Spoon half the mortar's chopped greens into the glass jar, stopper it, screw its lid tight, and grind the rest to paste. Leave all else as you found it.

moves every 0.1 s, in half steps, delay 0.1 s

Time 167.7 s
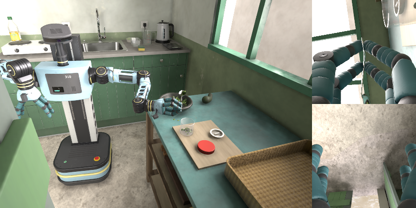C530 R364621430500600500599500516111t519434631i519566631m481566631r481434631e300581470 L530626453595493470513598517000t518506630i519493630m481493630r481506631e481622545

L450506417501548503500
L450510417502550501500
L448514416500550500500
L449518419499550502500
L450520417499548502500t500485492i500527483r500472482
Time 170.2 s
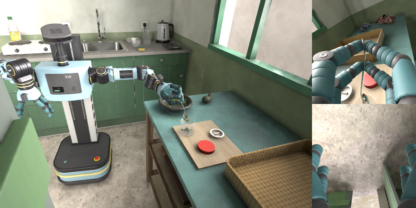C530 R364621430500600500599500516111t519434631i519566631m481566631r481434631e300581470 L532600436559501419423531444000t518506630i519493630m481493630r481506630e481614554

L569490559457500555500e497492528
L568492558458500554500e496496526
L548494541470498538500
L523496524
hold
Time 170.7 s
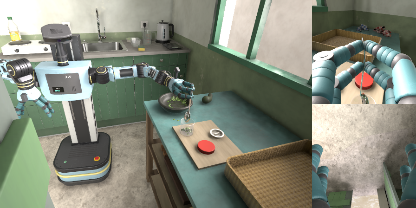C530 R364621430500600500599500516111t519434631i519566631m481566631r481434631e300581470 L544598446559499419420489441000t518506630i519493630m481493630r481506630e480613559

hold
L497498501500500500500
hold
hold
hold
L473468486516500482500
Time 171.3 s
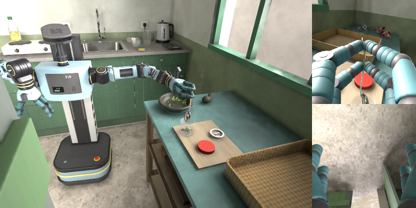C530 R364621430500600500599500516111t519434631i519566631m481566631r481434631e300581470 L544598446559499419420489441000t518506630i519493630m481493630r481506630e480613559

L451444477531500465500
L439458500546500463500
L441492539556498471500
L447526578561496481500
L453544600565494486500
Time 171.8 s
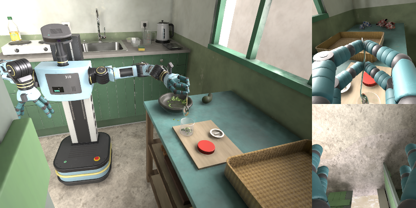C530 R364621430500600500599500516111t519434631i519566631m481566631r481434631e300581470 L534594450561512422422524443000t518506630i519493630m481493630r481506630e478609563

L453556607566492489500e463456583
L455560608567492490500e459456574
L456562609566490491500
L455562611566490491500
L455562608566490491500
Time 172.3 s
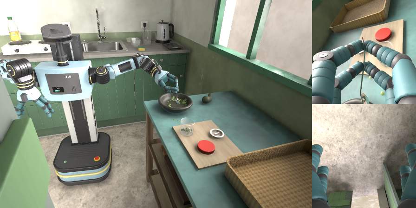C530 R364621430500600500599500516111t519434631i519566631m481566631r481434631e300581470 L525606470567538436428553455000t518506630i519493630m481493630r481506630e469599580

L455566599564490492500
L460584572548492494500
L468598541530496497500
L479588520
L488564512506502501500
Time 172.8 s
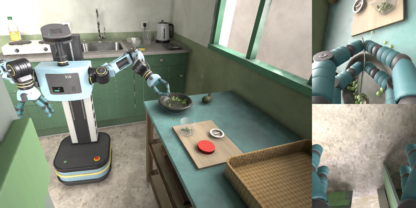C530 R364621430500600500599500516111t519434631i519566631m481566631r481434631e300581470 L517624486573553456433570474000t518506630i519493630m481493630r481506630e463594586

L494536522502516501500
L499516537502530501500t500485493r500472481
L508506540502530501500
L521502531502522501500
L535502512503508499500
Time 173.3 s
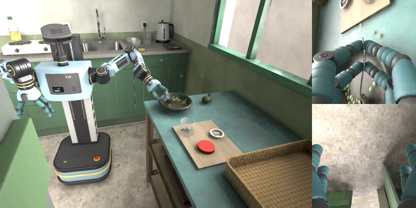C530 R364621430500600500599500516111t519434631i519566631m481566631r481434631e300581470 L517631492565554447430570485000t519506631i519494630m481493630r481506630e456593593

L545504499506494499500
L547504492504482498500
L548502490504474498500
L547500489502468497500
L546500486502466497500t500484492i500525484
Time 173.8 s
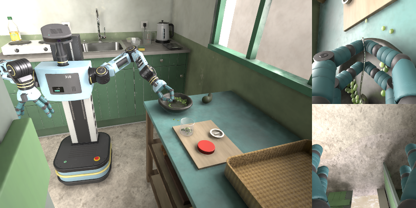C530 R364621430500600500599500516111t519434631i519566631m481566631r481434631e300581470 L527632491569556454432571482000t519506631i519494630m481493630r481506630e462594587

L546500486502466497500
L546500486502466497500
L547500489502464497500
L544500490500466496500
L536500494500472496500
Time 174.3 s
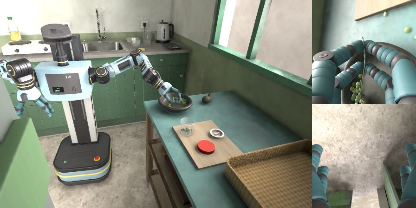C530 R364621430500600500599500516111t519434631i519566631m481566631r481434631e300581470 L539633488580555476440572466000t519506631i519494630m481493630r481506630e472598575

L527500498502478497500
L520500503502482497500
L517498503502486497500
L517500506501486498500
L518498504501486498500
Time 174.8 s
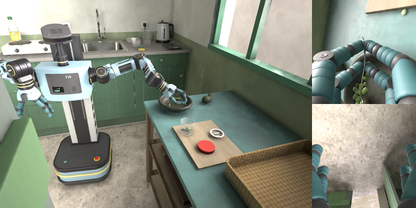C530 R364621430500600500599500516111t519434631i519566631m481566631r481434631e300581470 L544633489583554488446574459000t519506631i519494630m481493630r481506630e475601568

L518498504502486497500
L516500505502488497500
L516500505502488497500
L517500506501486498500
L516500505501486498500
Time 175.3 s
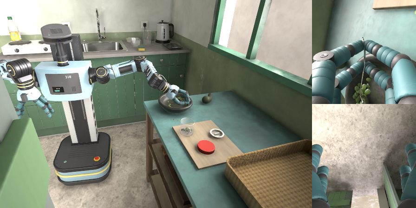C530 R364621430500600500599500516111t519434631i519566631m481566631r481434631e300581470 L548633489585553496451575456000t519506631i519494630m481493630r481506630e477604564

L517500506502486497500
L517500506502488497500
L516500505503488495500
L507502500512492491500
L499504494522494483500
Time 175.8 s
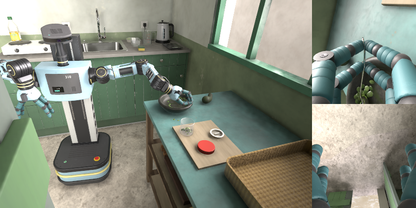C530 R364621430500600500599500516111t519434631i519566631m481566631r481434631e300581470 L552634490585552506457577452000t519506631i519494630m481493630r481506630e479608559

L494502491532498478500
L490498489537500474500
L484488483540500473500
L481482477543500472500
L479476473544500471500
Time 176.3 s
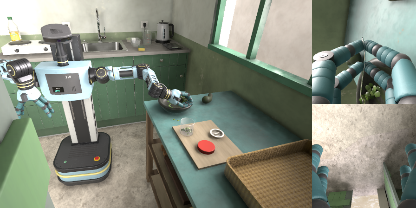C530 R364621430500600500599500516111t519434631i519566631m481566631r481434631e300581470 L551633487593532518473593476000t519506631i519493630m481493630r481506630e481616552

L479474473548500468500
L481478477546500467500
L484484481545500469500
L486490484545500469500
L487492487544500471500
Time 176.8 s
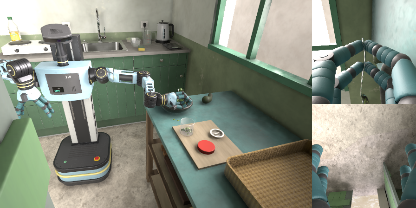C530 R364621430500600500599500516111t519434631i519566631m481566631r481434631e300581470 L548629483597506524492600506000t519506631i519493630m481493630r481506630e481624545

L491494492530500478500
L493496496
hold
hold
hold
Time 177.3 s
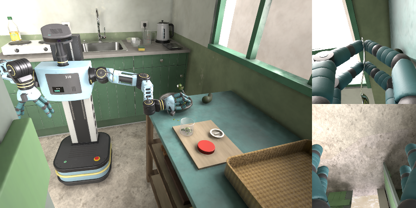C530 R364621430500600500599500516111t519434631i519566631m481566631r481434631e300581470 L547628481597491524504597522000t519506631i519493630m481493630r481506630e481626543

hold
hold
L481496477500514500500
L467492451502530501500
L455490432501540503500
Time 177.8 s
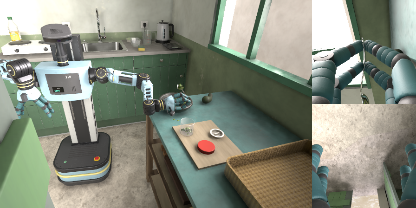C530 R364621430500600500599500516111t519434631i519566631m481566631r481434631e300581470 L545628479598491520505597522000t519506631i519493630m481493630r481506630e481626544

L452490426501544503500
L449492422499544502500
L449492422499546502500
L451494423499546502500
L451496423499546502500
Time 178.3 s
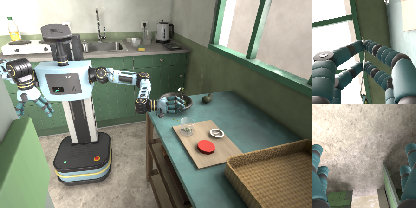C530 R364621430500600500599500516111t519434631i519566631m481566631r481434631e300581470 L535626460599493485510598519000t519506631i519493630m481493630r481506630e481625545

L451500423499546502500
L451504423499546502500
L451510423501548503500
L451514423501548503500
L451516423499548502500
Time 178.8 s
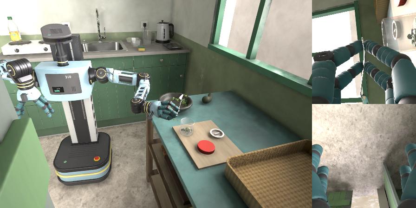C530 R364621430500600500599500516111t519434631i519566631m481566631r481434631e300581470 L526627444590494457514598515000t519506631i519493630m481493630r481506630e481626544

L452518421499546502500
L452520421500546500500
L453518424499546502500
L460508435496542507500t499484491i501525485m501524486r501471480
L469496451491534515500
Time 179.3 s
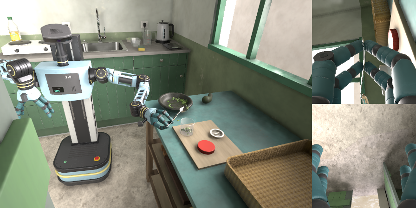C530 R364621430500600500599500516111t519434631i519566631m481566631r481434631e300581470 L516632426571495430516598509000t519506631i519493630m481493630r481506630e480629541

L483474473480524528500
L497456493474514538500
L506446506470506545500
L510440511469504547500
L510440511469502547500e504476509
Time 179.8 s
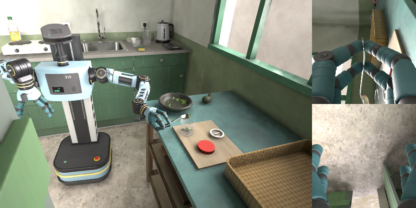C530 R364621430500600500599500516111t519434631i519566631m481566631r481434631e300581470 L514625422562498422493599492000t518506631i519493630m481493630r481505630e480627542

L510440513469502547500e503476507
L510438513469502547500
L510440513469502547500
L514442516469502547500
L519446519467502546500
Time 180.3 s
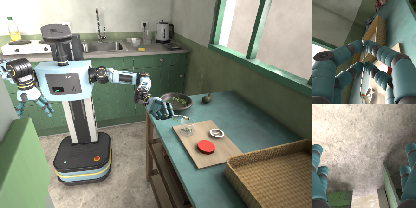C530 R364621430500600500599500516111t519434631i519566631m481566631r481434631e300581470 L517613424561502421459586470000t518506631i519493630m481493630r481505630e481623544

L528452527466502545500
L537458535466500545500
L544462539466500545500
L548462541464500544500
L549466542464500544500
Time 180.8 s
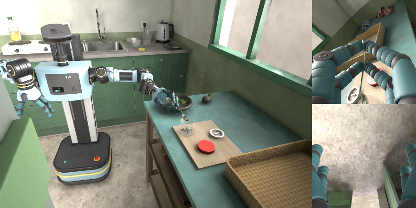C530 R364621430500600500599500516111t519434631i519566631m481566631r481434631e300581470 L524604430560502420433557452000t518506631i519493630m481493630r481505630e481617550

L550470545463500545500
L556478551461500549500
L563484555459500552500
L568490558458498554500
L564492556460498553500
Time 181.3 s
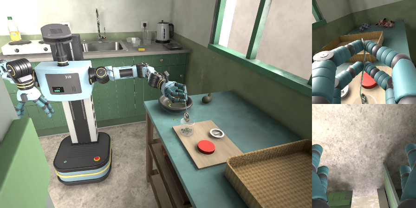C530 R364621430500600500599500516111t519434631i519566631m481566631r481434631e300581470 L537599440559500419420514442000t518506631i519493630m481493630r481505630e480610557

L544494539472500537500
L521496523
hold
hold
L497498501500498500500
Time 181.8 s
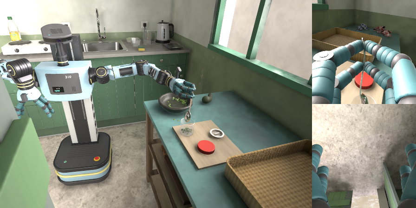C530 R364621430500600500599500516111t519434631i519566631m481566631r481434631e300581470 L544599446559500419420489441000t518506631i519493630m481492630r481505630e479608560

hold
hold
hold
hold
L493492500502502497500
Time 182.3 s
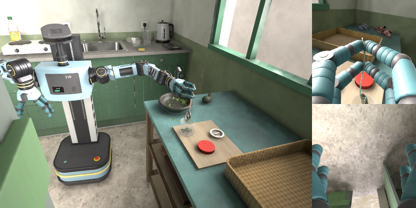C530 R364621430500600500599500516111t519434631i519566631m481566631r481434631e300581470 L544599446560500420420489441000t518506631i519493630m481492630r481505630e479608559

L473468486512502481500
L455446477526502465500e503504483
L455458496543498465500
L469490528553494474500
L483522558559490485500t500484492m500525485
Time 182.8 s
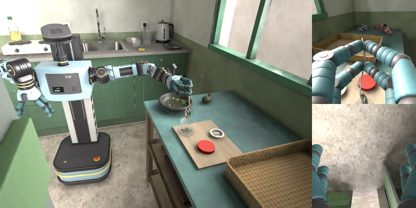C530 R364621430500600500599500516111t519434631i519566631m481566631r481434631e300581470 L538593445561507421421516441000t518506631i519493630m481492630r481505630e479606559

L493542573562488491500
L499552582562484494500
L500556584564484495500
L501558585564484495500
L503558586563484497500
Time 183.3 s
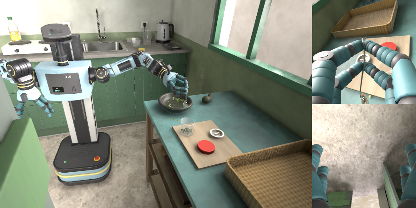C530 R364621430500600500599500516111t519434631i519566631m481566631r481434631e300581470 L538603460569533435428544446000t518506631i519493630m481493630r481505630e472590568

L503558586563482497500
L502560584563482497500
L499568570556486497500e483464490
L494578552544488497500
L491582530529492499500
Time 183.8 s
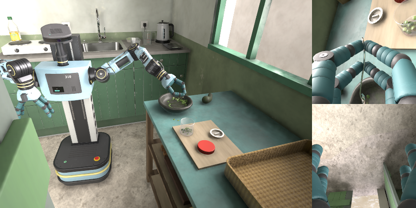C530 R364621430500600500599500516111t519434631i519566631m481566631r481434631e300581470 L538619478576554465436568465000t518506631i519493630m481493630r481505630e467582568

L490580513
L496564507506498499500
L505544510
L517526515503500495500
L525514520506500494500
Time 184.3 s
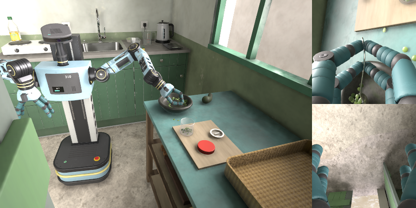C530 R364621430500600500599500516111t519434631i519566631m481566631r481434631e300581470 L539632480578555470437571468000t518506631i519493630m481493630r481505630e468584567

L525508520506500494500
L520504517504500493500
L515504514504500493500
L512504512505500491500
L504506505512500481500
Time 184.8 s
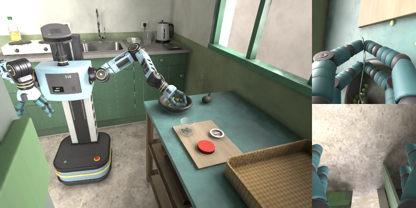C530 R364621430500600500599500516111t519434631i519566631m481566631r481434631e300581470 L544634484581552472441576472000t518506631i519493630m481492630r481505630e469584567

L494506499517500473500e506500478
L488502493522500464500
L485498491524500461500
L479486489525500459500
L472478485528500458500
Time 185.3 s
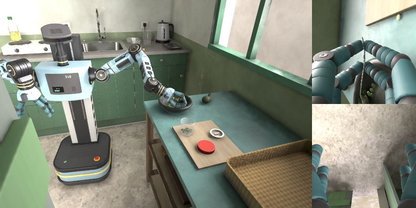C530 R364621430500600500599500516111t519434631i519566631m481566631r481434631e300581470 L542634483591535479462591485000t518506631i519493630m481493630r481505630e470584562

L470474484529500457500
L471474482530500455500e510504457
L474480484530500455500
L480486487528500454500
L480490490527500456500
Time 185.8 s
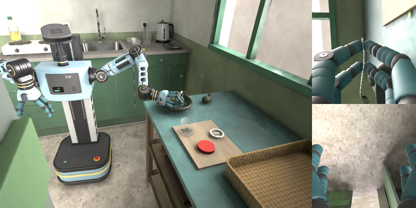C530 R364621430500600500599500516111t519434631i519566631m481566631r481434631e300581470 L538629480598511484489599504000t518506631i519493630m481493630r481505630e473586553

L482492491526500457500
L487494494519500469500
hold
hold
hold
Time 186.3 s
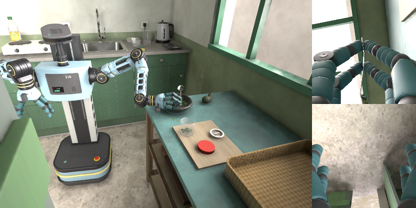C530 R364621430500600500599500516111t519434631i519566631m481566631r481434631e300581470 L535628478598491484512598518000t518506631i519493630m481493630r481505630e474588549

hold
hold
hold
L509496505487490513500e504508498
L519494507473478525500
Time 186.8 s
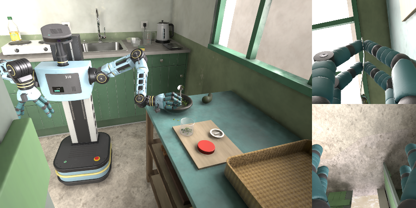C530 R364621430500600500599500516111t519434631i519566631m481566631r481434631e300581470 L535628478598491485512598518000t518506631i519493630m481493630r481505630e474588549

L528494508465470535500
L530494509461468537500
L531492510461468537500
L531492510459468536500e514540492
L530494512459468536500
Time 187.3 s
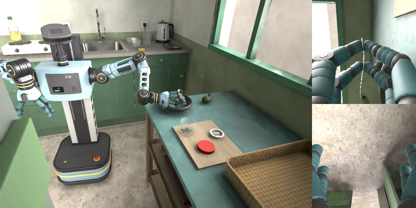C530 R364621430500600500599500516111t519434631i519566631m481566631r481434631e300581470 L542627480599515506486599491000t518506631i519493630m481493630r481505630e478597549

L528496512459468536500
L527500514456474537500m500526484r500472481
L525504517455482536500
L519514519459490529500
L512520519466496521500e507540528
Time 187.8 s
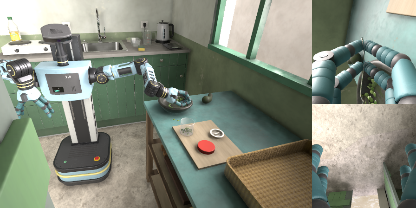C530 R364621430500600500599500516111t519434631i519566631m481566631r481434631e300581470 L548629482588545515465583457000t518506631i519493630m481493630r481505630e480605549

L509522520479498511500e502522523
L509516524490500505500e498498522
L512510531e495484523
L514502534500500500500
L512502533503500499500
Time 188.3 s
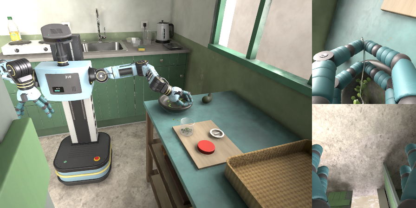C530 R364621430500600500599500516111t519434631i519566631m481566631r481434631e300581470 L551633487585552510460574447000t518506631i519493630m481493630r481505630e479604555

L511502528504500498500
L508504521507500497500
L505502515508500495500
L500504504518500490500
L495504497528500485500
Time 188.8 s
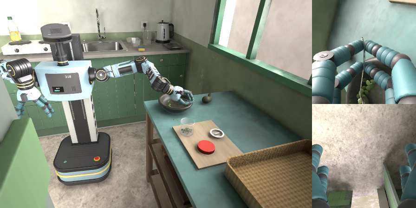C530 R364621430500600500599500516111t519434631i519566631m481566631r481434631e300581470 L553634492586550512462578450000t518506631i519493630m481493630r481505630e479602556

L490502489536500480500
L489498484538500476500
L487488480541500476500
L485482482543498475500e503660450
L483480485545496473500e494630449
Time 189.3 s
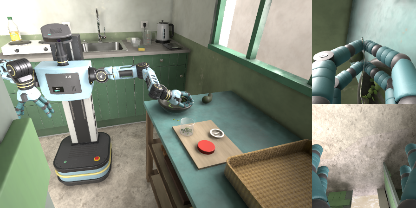C530 R364621430500600500599500516111t519434631i519566631m481566631r481434631e300581470 L552633487592532522474593473000t518506631i519493630m481493630r481505630e481622549

L481476481546498472500
L480478476548500471500
L483484478547500473500
L487490483547500473500
L488492485542500474500
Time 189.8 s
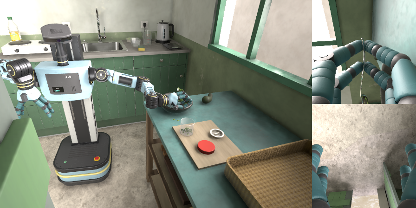C530 R364621430500600500599500516111t519434631i519566631m481566631r481434631e300581470 L549629484595506530492599506000t518506631i519493630m481493630r481505630e479633542

L492494490530500481500
hold
hold
hold
L496498502
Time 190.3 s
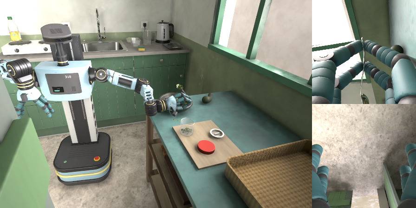C530 R364621430500600500599500516111t519434631i519566631m481566631r481434631e300581470 L548628482595491530502597523000t518506631i519493630m481493630r481505630e479634541

hold
hold
L481494477500516500500
L465492450500532500500
L454490434499542502500
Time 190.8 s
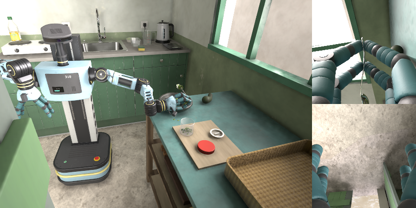C530 R364621430500600500599500516111t519434631i519566631m481566631r481434631e300581470 L547628480596491525503597523000t518506631i519493630m481493630r481505630e479633542

L451490427499544502500
L450490425499546502500
L450492425499546502500
L450492425499548502500
L450496425501548503500
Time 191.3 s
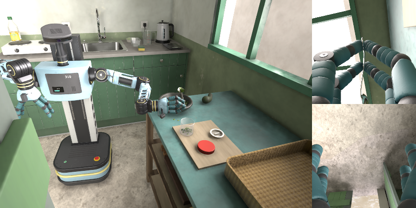C530 R364621430500600500599500516111t519434631i519566631m481566631r481434631e300581470 L537626463599492493509598520000t518506631i519493630m481493630r481505630e480631544

L450498425501548503500
L450502425499548502500
L450506425499548502500
L451510423499548502500
L451514423499548502500
